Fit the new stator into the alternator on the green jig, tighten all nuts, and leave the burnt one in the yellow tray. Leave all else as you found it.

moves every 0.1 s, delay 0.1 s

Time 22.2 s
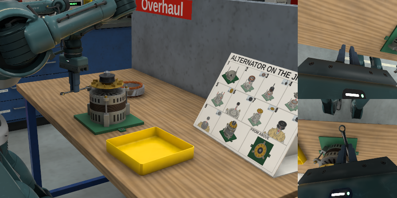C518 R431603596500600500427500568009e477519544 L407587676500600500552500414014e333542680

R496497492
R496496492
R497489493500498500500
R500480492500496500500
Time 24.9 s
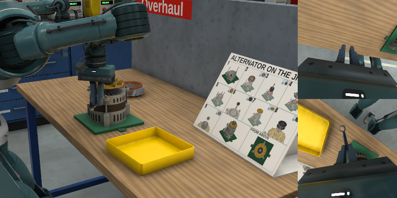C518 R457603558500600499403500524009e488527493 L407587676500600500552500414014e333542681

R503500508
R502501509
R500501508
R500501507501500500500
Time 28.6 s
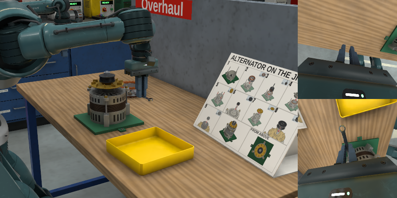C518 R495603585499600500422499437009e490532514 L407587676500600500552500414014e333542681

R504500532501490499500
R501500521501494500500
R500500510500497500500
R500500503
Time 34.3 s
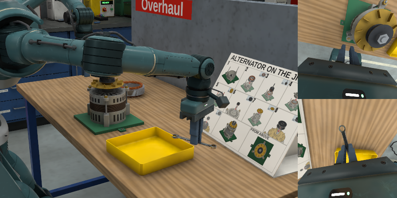C518 R534614500500600500440500420009e474542458 L441591609500600500552500415014e401513669

R516517452500506500500
R514524456500506500500e498505496
R512529462500506499500e503505502
R508532476500504499500e504509505
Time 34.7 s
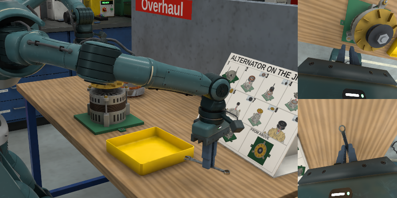C518 R540624481500600500433500426009e473544456 L441591609500600500552500415014e401513668

R504531488500503500500
R501524496
R501514499
R500506501
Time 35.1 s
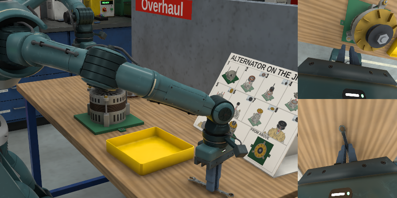C518 R541634478500600500431500427009e475548459 L441591609500600500552500415014e401513668

hold
hold
hold
L500500500500514500500
L500500500500528500500
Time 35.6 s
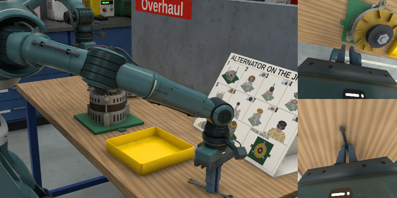C518 R541634478500600500431500427009e475548459 L441591609500600500550500414014e401514669

L500500500500534500500e501504502
L500501501500532500500
L500505503500521500500
L500510505
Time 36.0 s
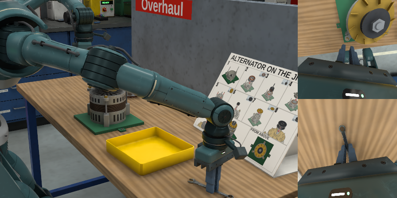C518 R541634478500600500431500427009e475548459 L441592609500600500507500400014e401516670

L500513503
L500514501
L500515500
L500514500
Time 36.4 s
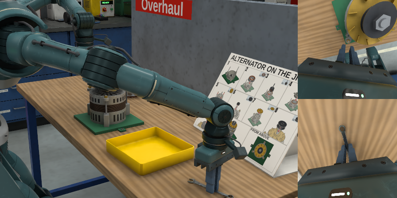C518 R541634478500600500431500427009e475548459 L441597610500600500504500400014e402520670

L500512500
L501510500
L504508501
L506506501
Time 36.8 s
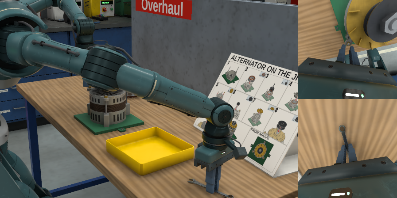C518 R541634478500600500431500427009e475548459 L441602610500600500504500400014e404522670

L506504500
L506502500e504497496
L504500500e502498498
Le501500499
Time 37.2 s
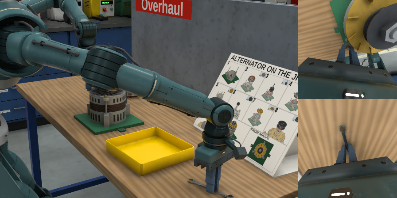C518 R541634478500600500431500427009e475548459 L444603610500600500504500400014e405522669

hold
hold
R500500500500500500510 L500500500500500500486
R500500500500500500509
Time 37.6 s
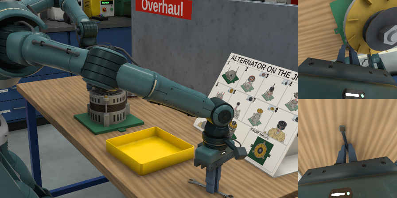C518 R541634478500600500431500427010e475548459 L444603610500600500504500400014e405522669

hold
hold
R500495500 L500500501500488500500
R500485500 L500500501500466500500
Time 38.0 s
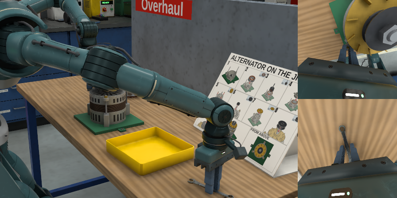C518 R541634478500600500431500427018e475548459 L444603610500600500506500400009e405522669

R497472503500504500500 L500500501501450500500e501494497
R492462509499510500500 L500500501501445500500
R484460518500515500500 L500500501501443500500
R476464527500517500500 L500500501501443500500e501493497
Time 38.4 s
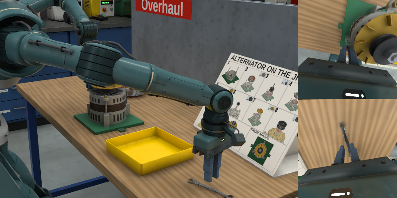C518 R539621481500600500424500434018e471543454 L444603610500600500569500428009e405520669

R470471533500518501500 L500500501501444500500
R467476536500518501500 L500500501501444500500e501492496
R465481538500519501500 L500500501501444500500
R464484539500519500500 L500500501501443500500e501492496
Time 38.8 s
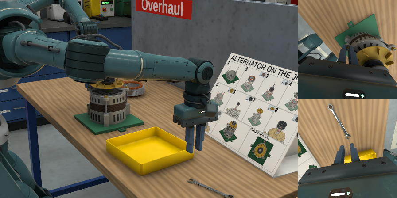C518 R526609495500600500410500456018e466541449 L444603610500600500600500501009e406517667

R464486540500518500500 L500500501500444500500
R464487540500518501500 L500500501501444500500e500491496
R464488541500518501500 L500501501501444501500
R464490540500519501500e510492511 L500501501500444501500e501490494
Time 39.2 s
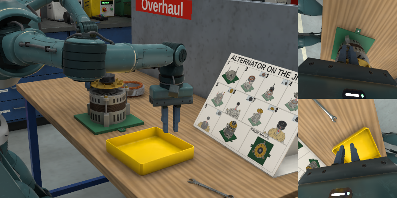C518 R511603511500600500402500482018e468540451 L444603610500600500567500574009e406515666

R464490540500519501500 L500501501501444500500
R464489540500519501500 L500501501501444500500
R464489540500518500500 L500501501500444500500
R464489540500518500500 L500501501500444500500e501490493
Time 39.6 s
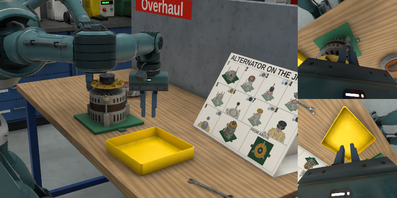C518 R496599529500600500400500509018e474536458 L444603610500600500492500600009e406511663

R464489540500519500500 L500501501501444500500
R465488540500519501500e519484533 L500501501501444500500
R468488536501517501500 L500501501500444500500
R473489530500514500500 L500501501500444500500e500496497
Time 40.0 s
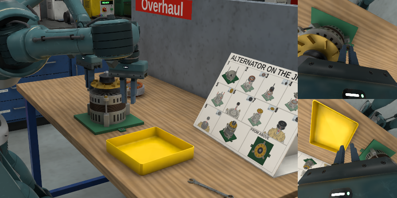C518 R480594546500600499406500534018e482530472 L444603610500600500422500562009e406506660

R480491522500511500500 L500501501501444501500
R488494514500507500500 L500501501500444501500e501495496
R494496507501504500500 L500501501501456500500
L500501501501478500500
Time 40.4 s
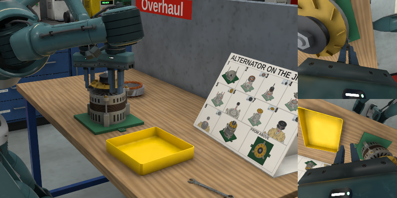C518 R473590554500600499412501547018e485527480 L444603610500600500401500487009e407504658

R500500501 L500501501500494500500
hold
hold
hold
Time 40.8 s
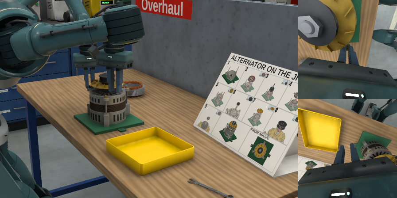C518 R472590554500600500412500548018e485527480 L444603610500600500403500475009e407504658

R500500501 L500501501500501500510
L500501501500501500505
hold
hold
L500500500500512500500
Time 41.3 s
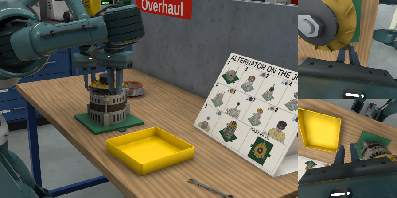C518 R472590554500600500412500548018e485527480 L444604610500600500403500476014e407504658

L500500500500533500500
L500500500500549500500
L500500499500555500500
L500500499500555500500
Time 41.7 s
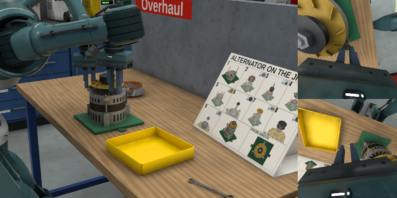C518 R472590554500600500412500548018e485527480 L444603610500600500404500527014e406508662

L500500500500555500500
L500500500500555500500e499508505
L500500500500555500500
L500500500500555500500
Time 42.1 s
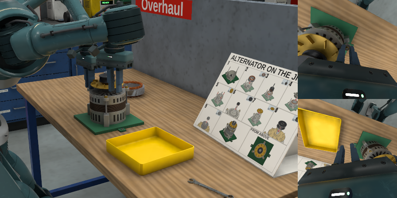C518 R472590554500600500412500548018e485527480 L444603610500600500452500588014e406512664

L500500500499555500500
L500500500499555500500e500507503
L500500500500555500500
L500500500500555500500
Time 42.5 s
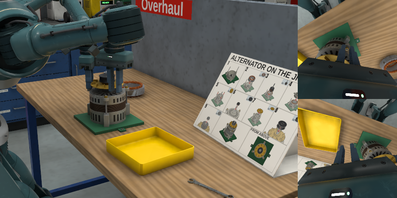C518 R472590554500600500412500548018e485527480 L444603610500600500530500595014e406515666

L500501500500555500500
L500501500500555500500e500505502
L500500500500555500500
L500500500500555501500
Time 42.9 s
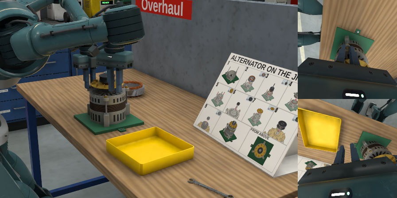C518 R472590554500600500412500548018e485527480 L444603610500600500590499544014e405518668

L500500500499555501500e500506503
L500500500499556500500
L500501500500555500500
L500501500500555500500e500505502
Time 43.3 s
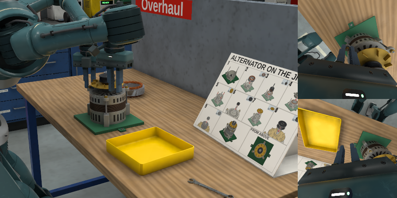C518 R472590554500600500412500548018e485527480 L444603610500600500594500465014e405521669

L500500499499555500500
L499500499499555500500
L500500500500555500500e500503501
L500500500500555500500
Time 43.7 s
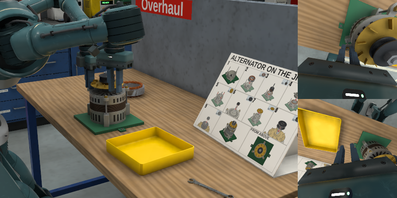C518 R472590554500600500412500548018e485527480 L444603610500600499540499408014e405523670

L500500500500555500500
L500500500500543500500e500502501
L500501500500522500500
hold
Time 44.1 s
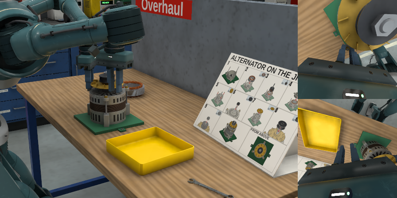C518 R472590554500600500412500548018e485527480 L444603610500600500474500404014e405524670

hold
L500500500500500500486
hold
hold
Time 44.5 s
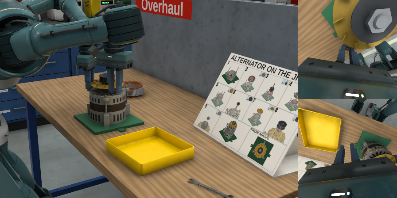C518 R472590554500600500412500548018e485527480 L444603610500600500472500404010e405524670

hold
L500500501500496500500
L500500501500477500500
L500500501500457500500
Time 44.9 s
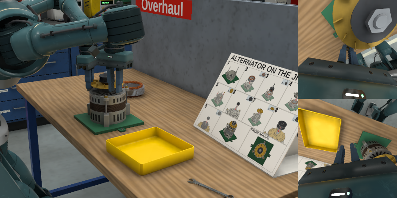C518 R472590554500600500412500548018e485527480 L444603610500600500477500403009e405524670

R500500500 L500500501501447500500e501496498
L500500501501445500500e501493497
L500500501500445500500
L500500501500444500500e501494496
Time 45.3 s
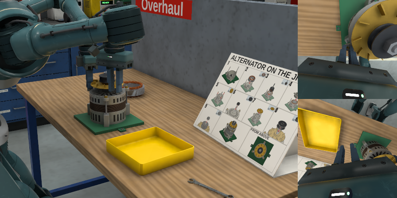C518 R472590554500600500412500548018e485527480 L444603610500600500551500414009e405522670

L500501501501444500500
L500501501501445500500
L500501501500445500500e501494497
L500501501500445501500
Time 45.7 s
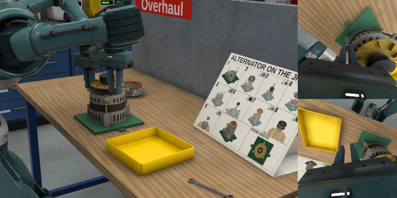C518 R472590554500600500412500548018e485527480 L444603610500600500597500477009e405520668

L500501501501445501500
L500501502501444500500
L500501501501444500500e500492497
L500501501501445500500
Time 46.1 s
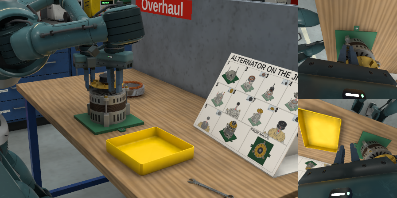C518 R472590554500600500412500548018e485527480 L444603610500600500584500554009e406518667

L500501501501445500500e501490495
L500501501500445500500
L499501501500445500500
L499501501501445501500e501492495
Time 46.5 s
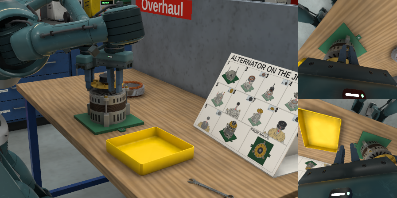C518 R472590554500600500412500548018e485527480 L444603610501600499519500598009e406515666

L499501501501445501500
L500501501501445500500
L500501501500445500500e501490494
L500501501500445501500
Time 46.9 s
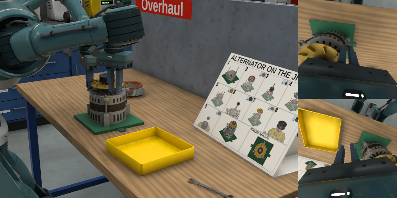C518 R472590554500600500412500548018e485527480 L444603610501600500442501582009e406511664

L500501501501445501500
L500501501501445500500
L500501501501445500500e501488491
L500501501500448501500
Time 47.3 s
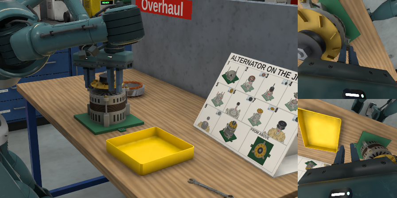C518 R472590554500600500412500548018e485527480 L444603610500600500401500515009e406507661

L500501501500467500500
L500501501501488500500
hold
hold
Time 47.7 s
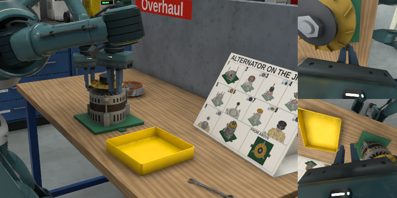C518 R472590554500600500412500548018e485527480 L444603610500600500403500476009e406505659

L500501501500500500510
L500501501500500500505
L500500500500505500500
L500500499501523500500
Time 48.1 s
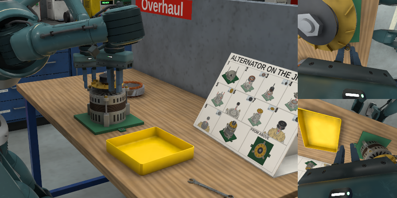C518 R472590554500600500412500548018e485527480 L444603610500600499403500476014e406505660

L501500499500543500500
L500500500500553500500
L500500500500555500500e500509506
L500500500500555500500
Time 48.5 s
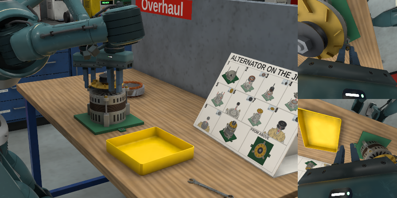C518 R472590554500600500412500548018e485527480 L444603610500600500407500536014e406509662

L500500500500555500500
L500500501500555500500
L500500500500555500500e500507504
L500500500499555500500
